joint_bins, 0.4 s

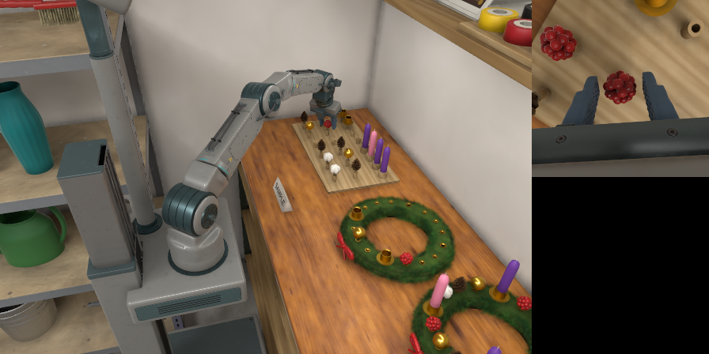R joints -48 62 -12 46 12 52 -2, 624 529 65, 26 22 -94, 65 -76 -1, 45. Torso joints 504. Base. Camera 84 -814 909, 16 78 -61, 97 -22 -2

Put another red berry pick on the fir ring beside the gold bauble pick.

129 129 129 127 128 129 126 64 128 128 128 128
